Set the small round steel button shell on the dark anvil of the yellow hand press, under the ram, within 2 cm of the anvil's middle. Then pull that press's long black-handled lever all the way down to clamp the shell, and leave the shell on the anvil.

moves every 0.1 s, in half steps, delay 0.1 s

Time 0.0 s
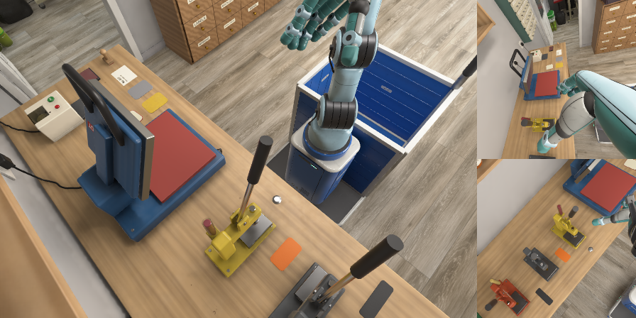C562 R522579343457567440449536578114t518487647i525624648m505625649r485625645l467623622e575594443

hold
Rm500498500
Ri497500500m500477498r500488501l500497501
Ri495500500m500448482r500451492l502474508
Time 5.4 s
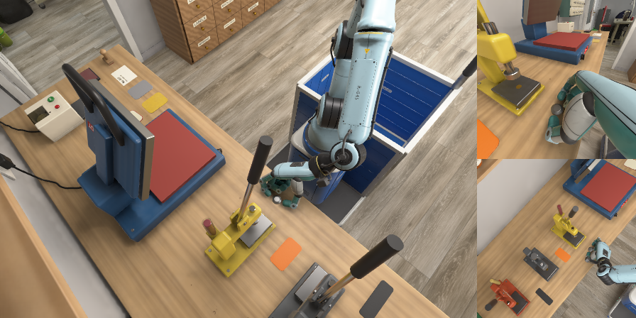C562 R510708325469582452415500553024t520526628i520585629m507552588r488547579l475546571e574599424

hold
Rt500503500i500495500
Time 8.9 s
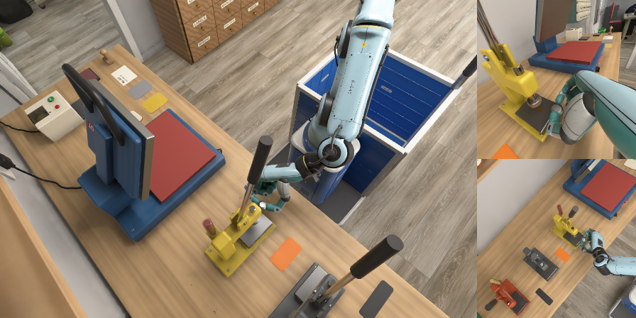C562 R498697314467574442413500550011t521535628i521574630m507552581r488549572l475548565e574599420

R474512456
R481510465
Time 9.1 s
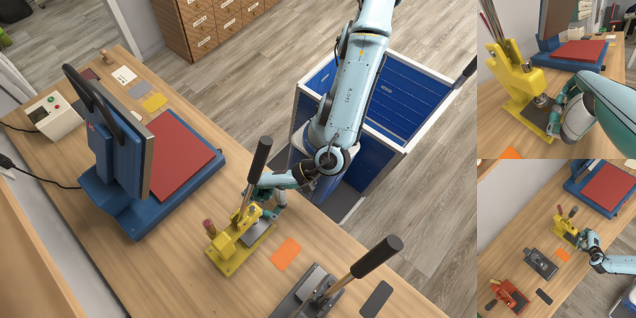C562 R495698310467574442413500550011t521535628i521574630m507552581r488549572l475548565e573599415

R487512476
R490512482
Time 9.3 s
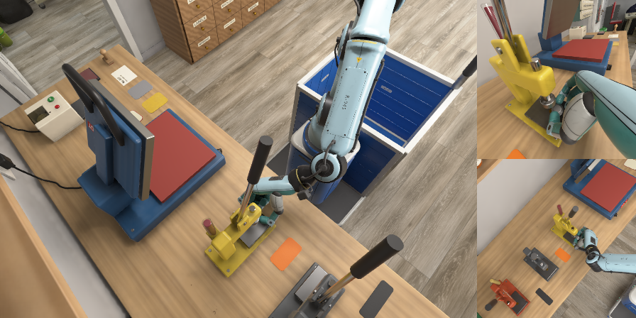C562 R493699307467574442413500550011t521535628i521574630m507552581r488549572l475548565e572600412

hold
hold
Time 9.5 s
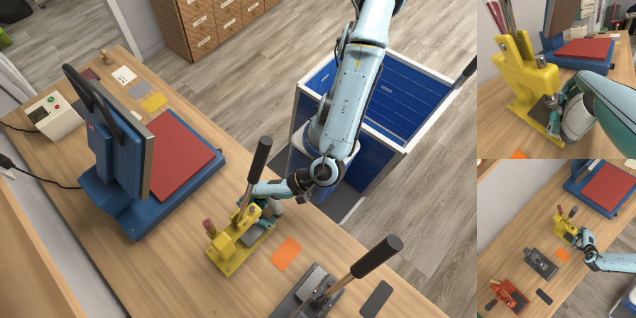C562 R492700306467574442413500550011t521535628i521574630m507552581r488549572l475548565e571600411

hold
hold
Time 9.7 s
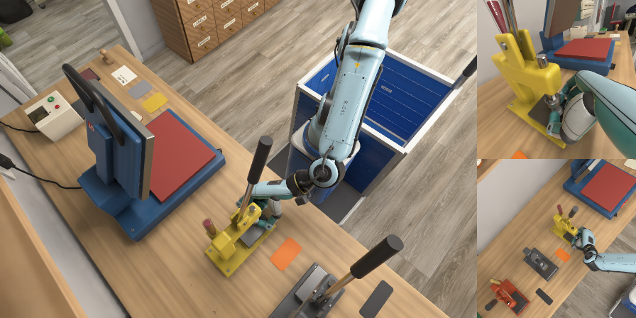C562 R492700305466575443414500550011t521535628i521574630m507552581r488549572l475548565e571600410

Rt500501500i500499500
Rt500499500i500501500
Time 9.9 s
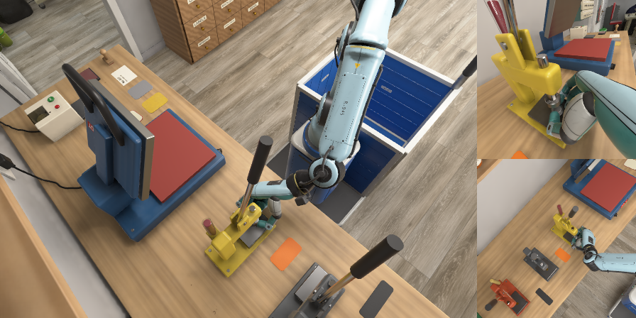C562 R492700305466575443414500550011t521535628i521574630m507552581r488549572l475548565e571600410

hold
Rt500498500i500501500
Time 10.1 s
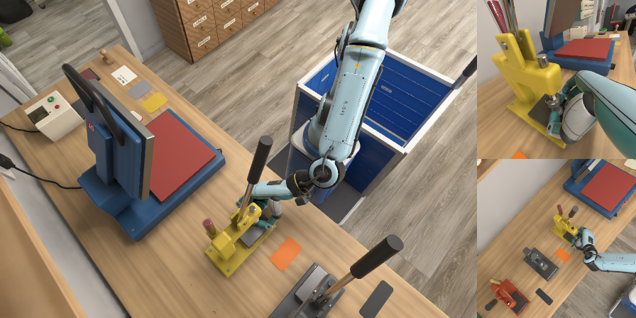C562 R492700305466575443414500550012t521534628i521575630m507552581r488549572l475548565e571600410

Ri500502500
Rt500497500i500504500
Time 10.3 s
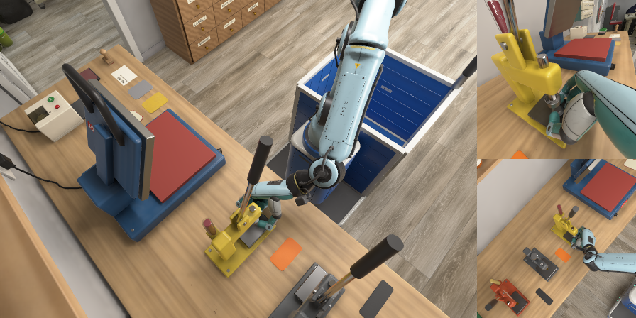C562 R492700305466575443414500550013t521533628i521576630m507552581r488549572l475548565e571600410

Rt499496500i499507500m500500502r500499502l500500502
Rt499497500m500500505r500499503l500499503
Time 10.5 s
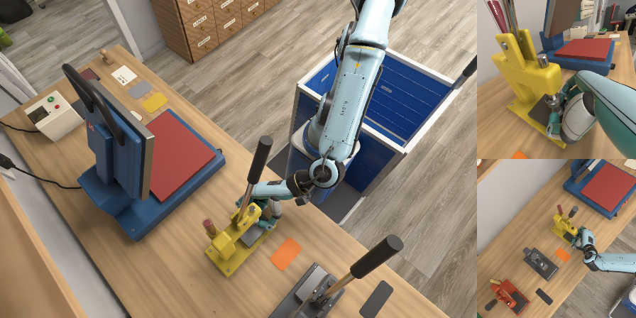C562 R492700305466575443414500550017t521531628i521579630m507552581r489549572l475548566e571600410

Rt499499500i499503499m500500506r500499504l500499504
Rr499499505
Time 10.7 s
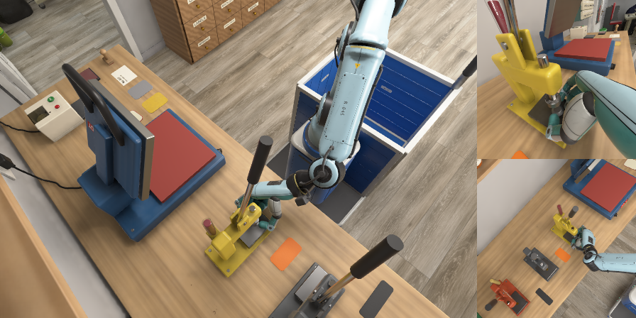C562 R492700305466575443414500550020t520529628i520582630m507552585r489548574l475547568e571600410

Rm500500503r499500505l500500502
R500504502r499500506l500500502
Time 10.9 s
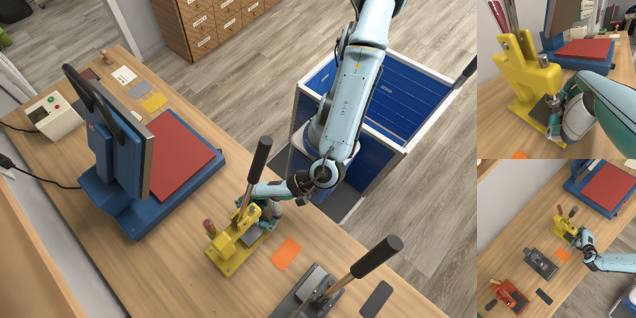C562 R492700305466575443414500550020t520530628i520582629m507552587r488547576l474547570e571600410

R508500513r500501506
R518496531r500502505
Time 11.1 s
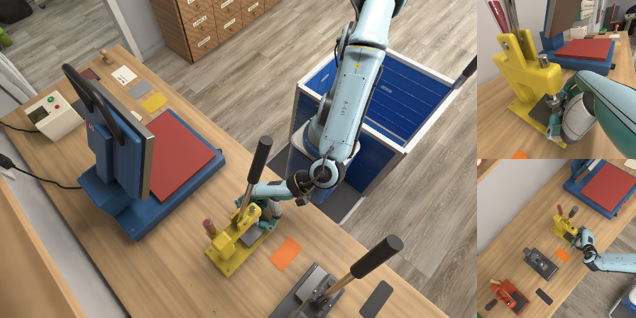C562 R493700306466575443414500550020t520530628i520582629m507552588r488547580l474546571e571600411

R529488551496498501500
R535478564495496503500r500500499e530498587
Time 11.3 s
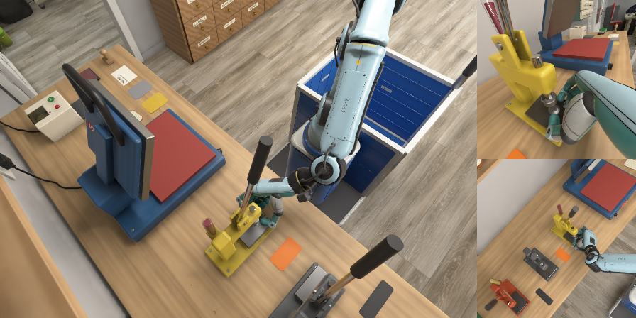C562 R495699310466574442413500550020t520530628i520582629m507552588r488548582l474546571e573600416

R538466570493494503500r500500498
R535456566491492505500r500500497
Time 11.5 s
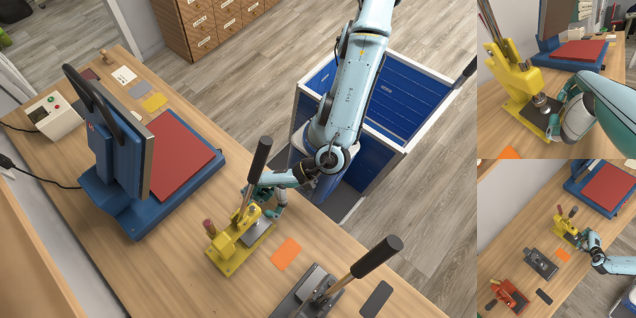C562 R498697316466573440413500548020t520530628i520582629m507552588r488548581l474546571e576600425

R529450555489492505500
R521454539492492503500r500500498
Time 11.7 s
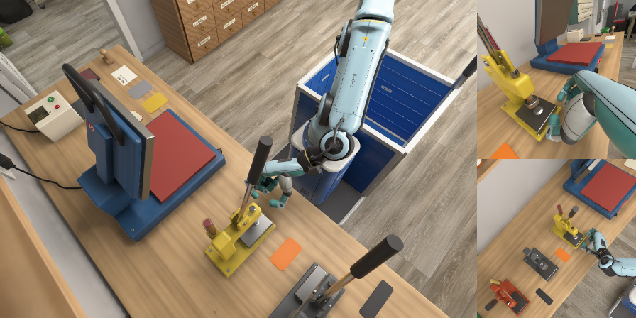C562 R501692321467570437411500546020t520530628i520582629m507552588r488548580l474546571e579601435

R511468522
hold
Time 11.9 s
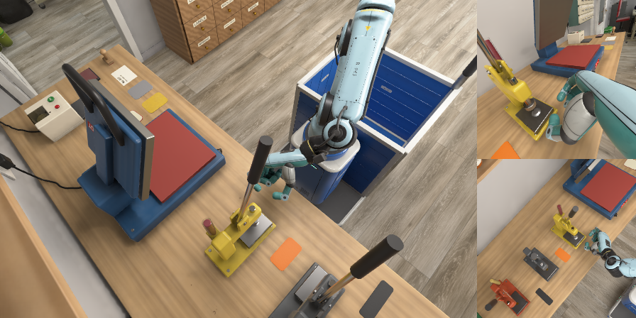C562 R503688323468568434410500544020t520530628i520582629m507552588r488548579l474546571e582602441

hold
hold
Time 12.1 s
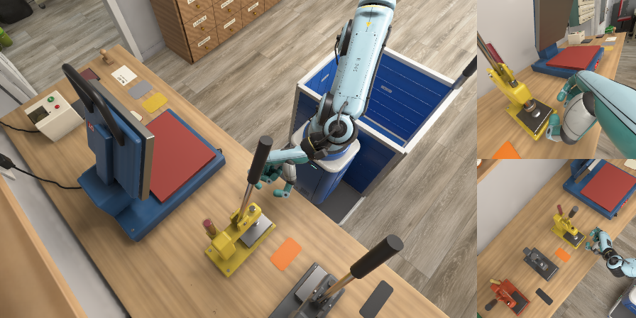C562 R503688323468569435410500544020t520530628i520582629m507552588r488548579l474546571e582602441

hold
Rt501498505i499504507m500500505r500499501
Rt501487515i500517517m499505525r500497514l501498506
Rt500472520i503532519m498531551r499509544l501500530
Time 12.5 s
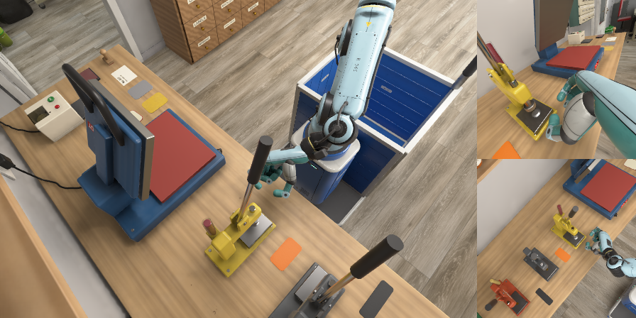C562 R503688323468569435410500544022t520528631i519585634m507551591r488547580l474546571e582602441

Rt501464514i503532511m498560553r495553563l497527554
Rt499471504i505523502m499564533r498572549l491569546
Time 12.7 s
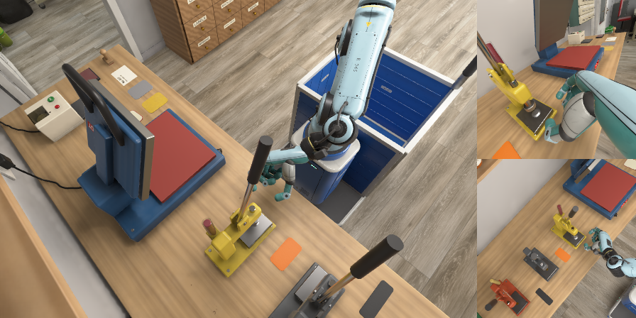C562 R503688323468569435410500544060t520509647i521609649m505566629r487548610l476543591e582602441

Rt498485498m500537509l488574520
Rt497494498m500520500r501527501l495549497
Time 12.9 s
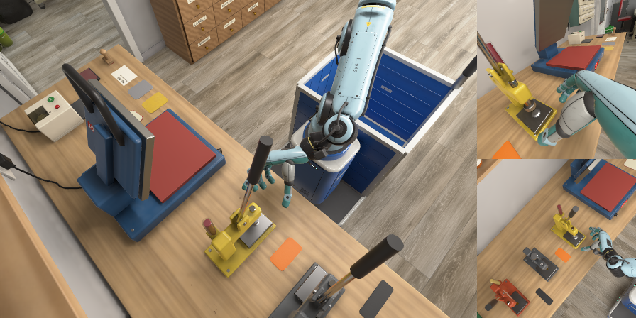C562 R503688323468569435410500544102t521493649i522621649m505605649r485591644l472573627e582602441

Rr500514498l501515494
Rt499499500l502505497
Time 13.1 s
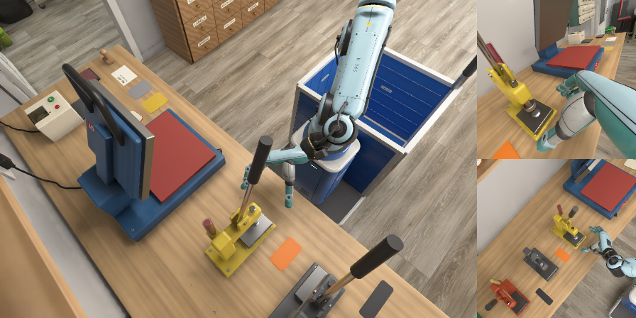C562 R503688323468569435410500544114t518488647i524622649m505621649r486617646l465620624e582602441

R498494500500498502500t500507501i500498500m500495500r500499499l501500500
R494480497497494506500t500511501i500495500m500490500r500491500l500497502
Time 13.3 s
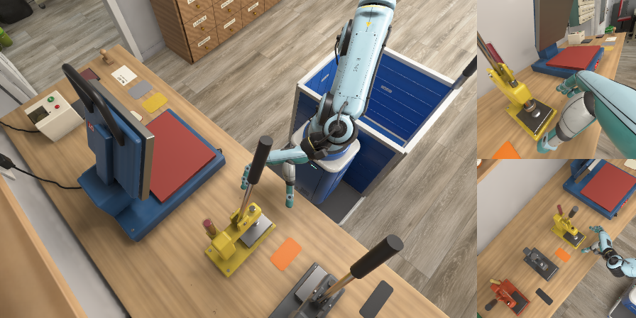C562 R503688323468569435410500544114t518487647i525622649m505625649r485624645l467621623e582602441

R487460494495488509500t500513501i501492500m500488500r500488500l500493504
R479436489492480515500t500512500i501494499m500489500r500489500l500494503
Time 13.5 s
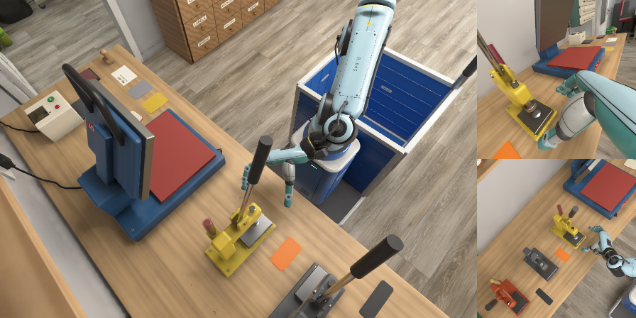C562 R502686323468567433409499542102t518496648i524615651m505617649r485616645l467619624e583603443

R474416486489474519500t500511500m500490500r500490500l500493503
R472400484489470521500t500511500i500496499m500489500r500489500l500493503
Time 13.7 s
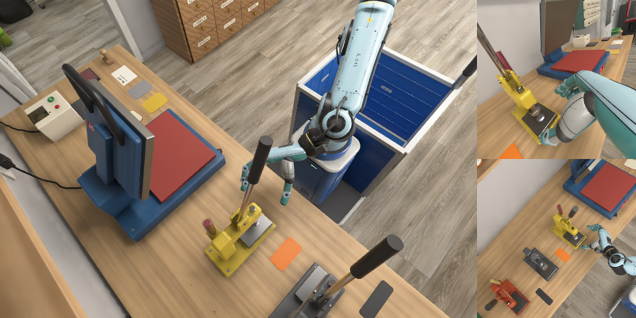C562 R500680322470564430407496536090t518503648i525611650m505610649r485609645l467615627e587604446

R472392486489468523500t500511500i500493499m500489500r500489500l500493503
R475384488489466523500t500511500i500491500m500489500r500489500l500492502
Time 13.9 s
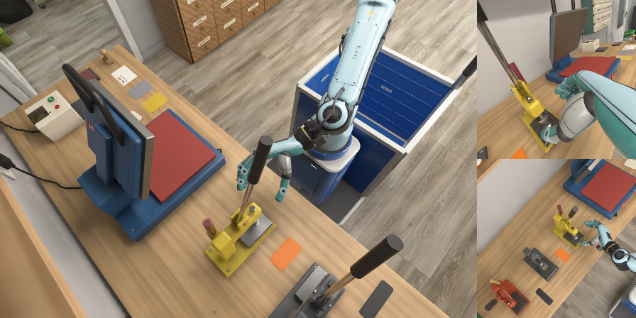C562 R498671320473560425404491527079t518509648i525608650m505603649r485603645l467610628e591605448

R479382493489466521500t500510500i500490500m500489500r500490500l501491501e568524508
R484376498491466519500t500503500i500489500m500495500r500495500l500490500
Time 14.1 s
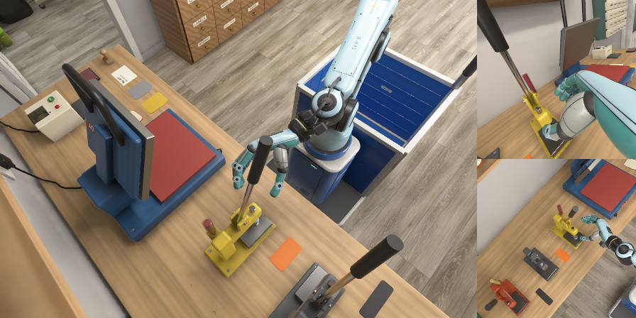C562 R496661318477556420403485517065t518516648i525602649m505596649r485596645l467604630e597607449

R490378503492468517500t500502500i500489500m500495500r500496500l500490500
R495390503494472515500t500502500i500496500l500496500
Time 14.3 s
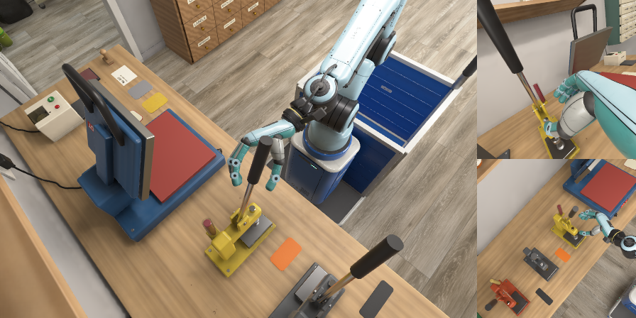C562 R494650318483553417402480507057t518519648i525595649m505592649r485592645l467598630e603606447

R499406504496476512500i500496500l500496500
R499416504497478508500t500503500m500499500
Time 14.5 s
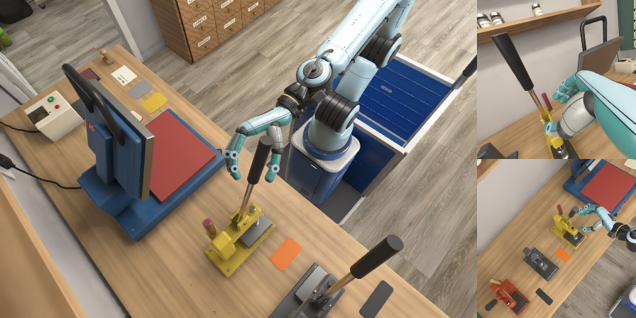C562 R494640318488551415403476499053t518520648i525592649m505590649r485591645l467595630e606603446

R501404504497474508500t500499500i500499500l500500499
R501390504499468506500t500501500i500499500l500499500
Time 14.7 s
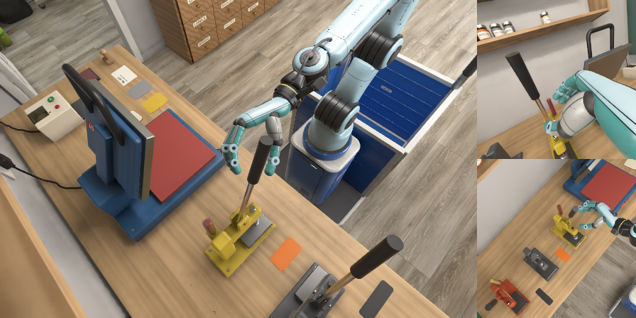C562 R495633318492550414404473493051t518522648i525590649m505590649r485590645l467593630e608600443

R506382503501464506500l501500500
R506384501501462504500t500501500l500499500
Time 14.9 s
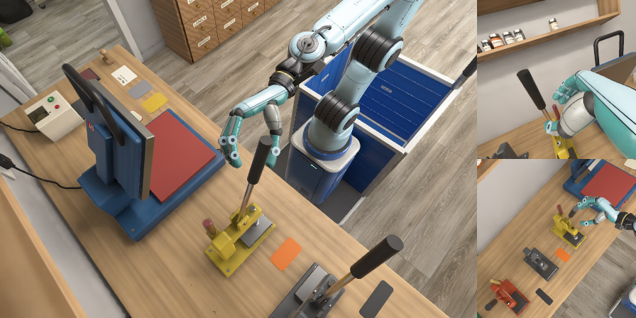C562 R495623319500550414406471483051t518521648i525590649m505589649r485590645l467593630e610600439

R507408497501464504500
R506440489499470506500
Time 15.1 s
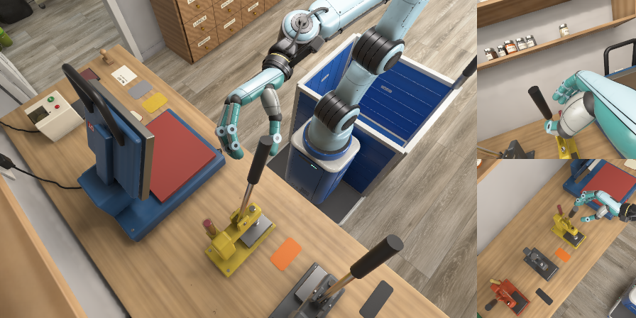C562 R496612319509551415409470472050t518522648i525589649m505589649r485590645l468592630e609598434

R506484471499480504500
R510512455
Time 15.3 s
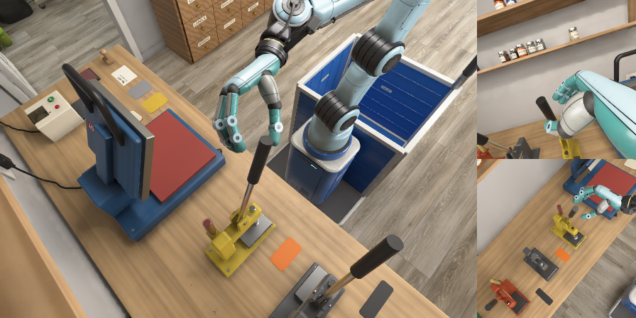C562 R497608318516552416412469464050t518522648i525589649m505589649r485590645l467592630e607597432

R511528449
R511528453
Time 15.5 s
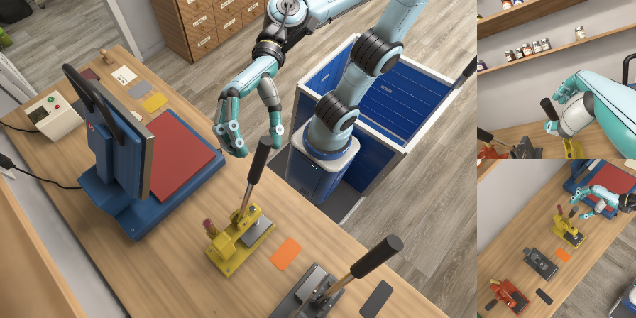C562 R498610313518552416413468462050t518522648i525589649m505589649r485590645l467592630e604596433

R506520469
hold
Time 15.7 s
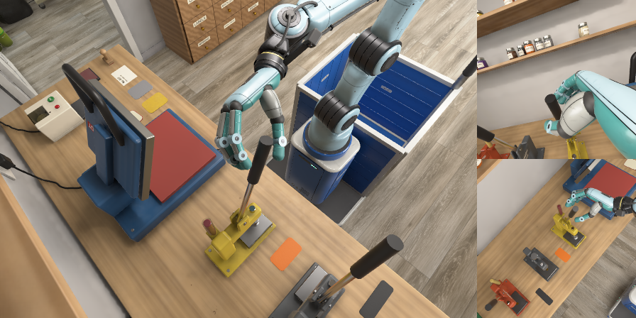C562 R499612310518552416413468462050t518522648i525589649m505589649r485590645l467592630e603596433

hold
hold
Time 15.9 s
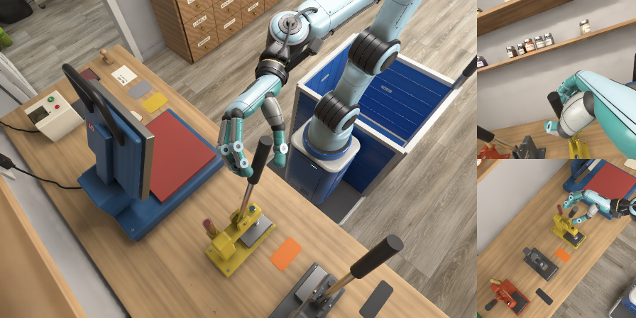C562 R499613308518552416413468462050t518522648i525589649m505589649r485590645l467592630e601596433

R504500501498498502500t500501500i500498500m500498500r500498500l500498500
R506502501t500505500i500495500m500495500r500495500l500494500
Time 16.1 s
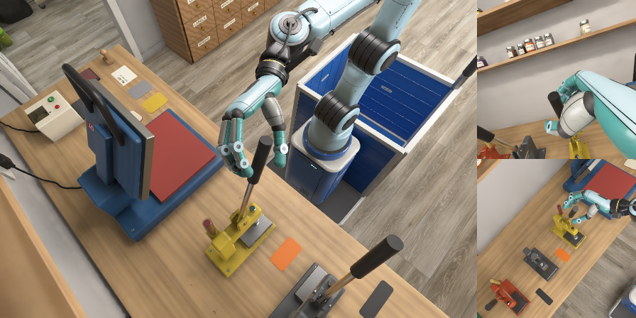C562 R499613308518551416413468462050t518522648i525589649m505589649r485590645l467592630e602596433

R508502503497498504500i500494500m500495500r500495500
R507504505t500505500i500494500m500495500r500495500l500494500
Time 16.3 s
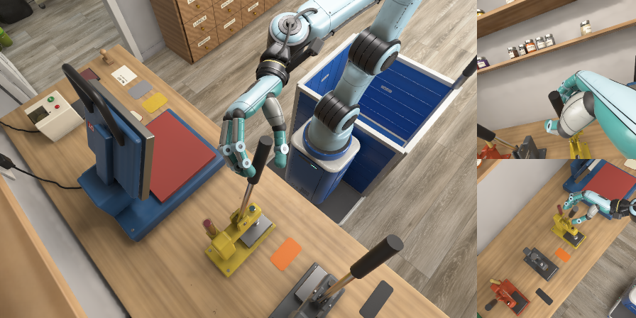C562 R500613308518551416414467462042t518525648i525585649m505585649r485586645l467587630e602596434

R505504505497500504500t500504500i500494500m500495500r500495500l500495500
R505504505495500503500t500504500i500494500m500495500r500495500l500495500
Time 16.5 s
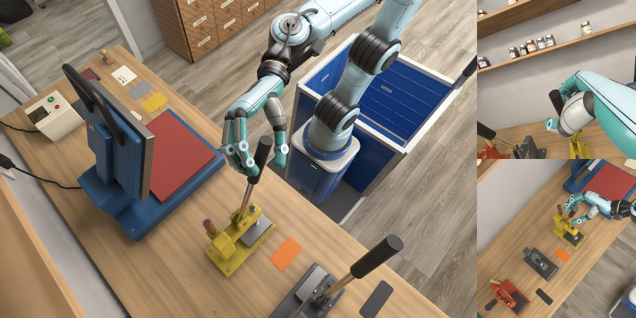C562 R500613309517551416414466462037t518527648i525582649m505583649r485583645l467584630e603596434

R511504510493500505500t500504500i500494500m500495500r500495500l500495500
R516508516491498509500t500505500i500494500m500495500r500495500l500495500
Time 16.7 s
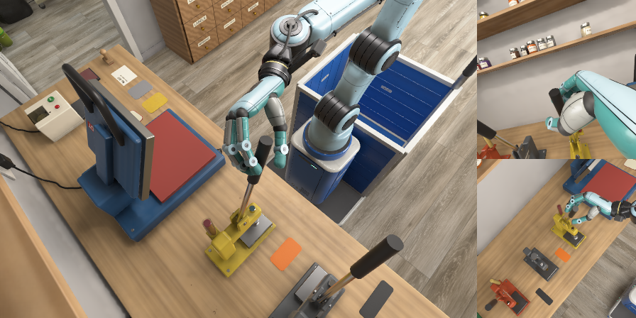C562 R501614309517549415415464462032t518530648i525578649m505581650r485581645l467581630e604597435

R523516523490494515500t499505500i500494500m500499500r500499500l500495500
R528522530489488521500t499505500i500494500m500500499l500495500
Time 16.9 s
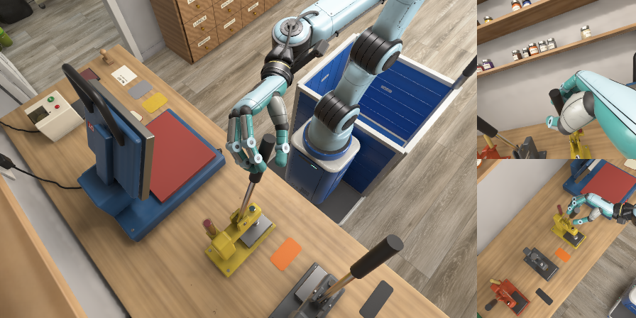C562 R503615311516547413417459463026t518533648i525574650m505579650r485579645l467578630e606598436

R533528535488480527500t500505500i500494500l500495500
R535532537488476531500t500505500i500496500l500495500
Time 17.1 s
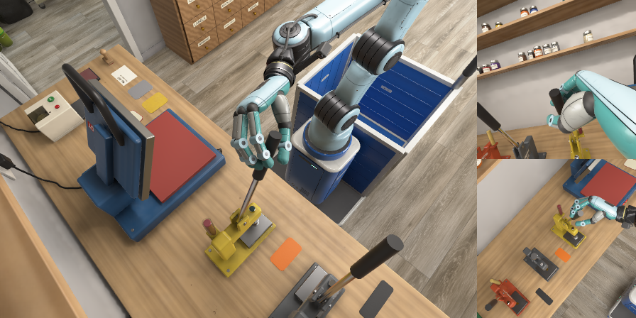C562 R506617314517546413422452460022t518536648i525571650m505580649r485580645l467575630e609599435

R535534537489474535500t500505500i500499500l500495500
R533538535489474537500t500505500l501495500
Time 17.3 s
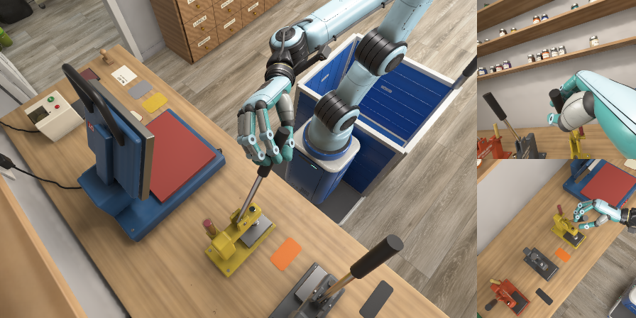C562 R509620317518544412431442456019t518539648i525570650m505580649r485580645l467572630e611599433

R534542533491474537500t500505500i500500499l501495500
R532544533490474539500t500505500i500500499l500495500
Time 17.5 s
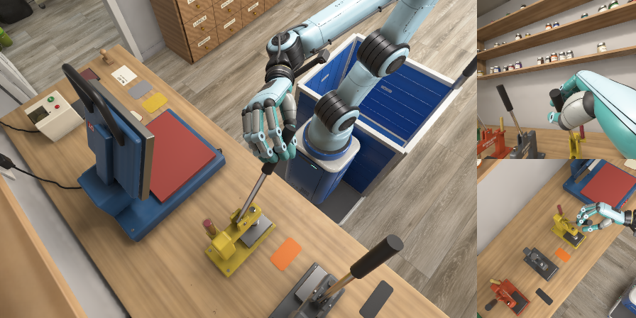C562 R512623320520544412442433453016t518542648i525571650m505580649r485580645l467569630e611599430

R530546531492476539500t500505500l500496500
R528548528494476540500t500505500l500497500
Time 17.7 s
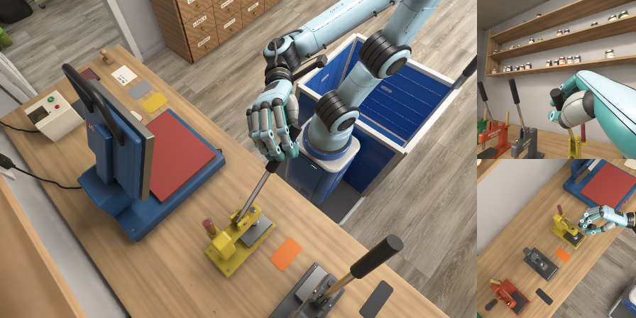C562 R515627323520544413455425452013t518545648i525571649m505580649r485580645l467566630e611598427

R527550526496478540500t500505500
R525552526496478540500t500503500l500501500
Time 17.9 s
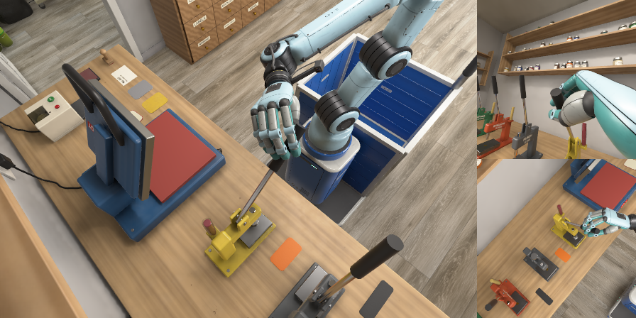C562 R517631326520546413468420450011t518548648i525571649m505580649r485580645l467564630e609598425

R525556524496480542500t500506498i500496499m500498500r500498499l500509500
R523558521498482542500t501514493i499491497m500495498r500497499
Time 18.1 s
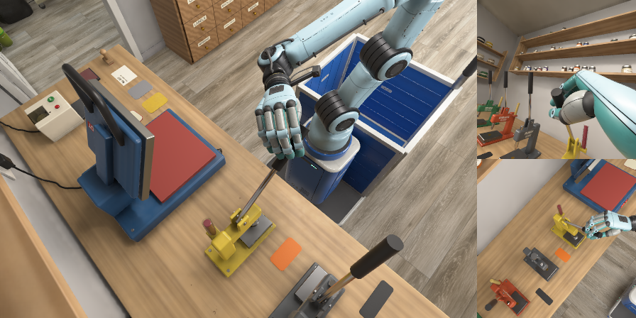C562 R519636328519547414481415450008t518550648i525571649m505580649r485580645l467567630e607597423

R522558519498484542500t503523488i499486495m500493497r500496499
R518558517498484542500t503522489i499487495m500493497
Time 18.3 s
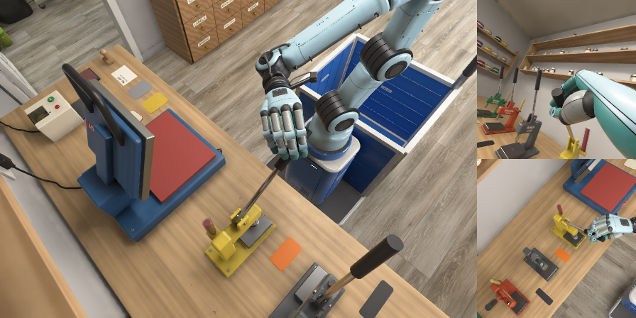C562 R521641330516549414495413450001t519554646i525568648m505578648r485580645l467573630e605596421

R514558516500486542500t502519491i499489496r501495499
R512554514499490538500e477504489
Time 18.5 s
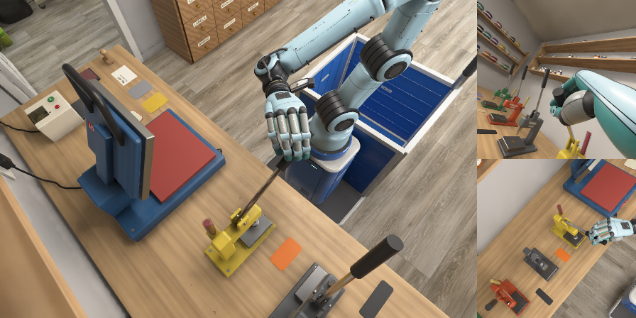C562 R523647331513550414509413451000t519556645i525567648m505577648r485580645l467573630e602596420

R508550511495494532500r501494498e483508492
R507546509493496523500e481512491
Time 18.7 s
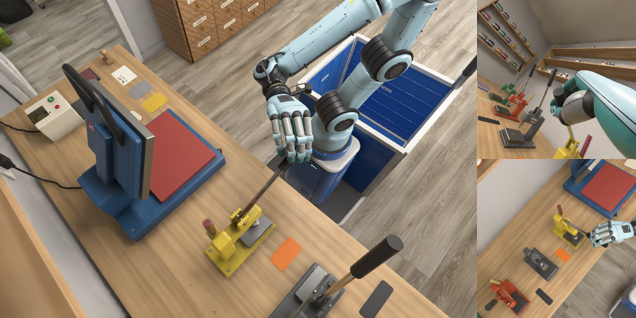C562 R524651332509550414520414452000t519556645i524567648m505577648r485580645l467573630e601597419

R505540509492498517500t503518491m500496499r500495499
R503534507492498511500m500497499
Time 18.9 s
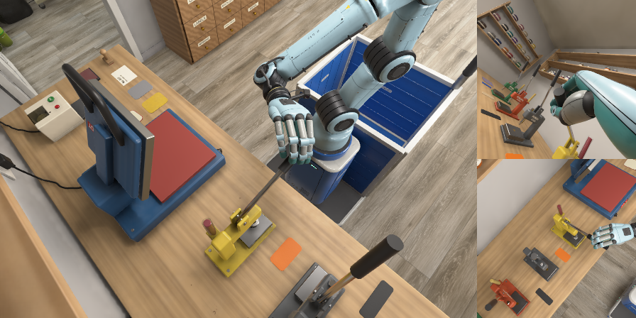C562 R524655333506548412526414455000t519556645i524567648m505577648r485580644l467573630e599597419

R501530504493500509500
R501528504493500507500
